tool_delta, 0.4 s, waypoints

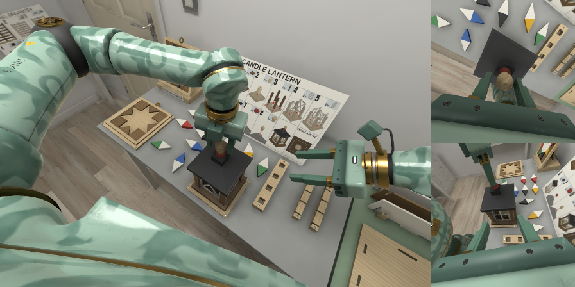R 198 372 203, -74 57 36, 44 1 90, 58. L 11 389 273, 0 100 0, 94 0 -35, 47. Base. Head 21 54. Camera 1446, 0 81 59, 100 0 0

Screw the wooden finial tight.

R500500500 L501500501500500399500 B500500500 E500500
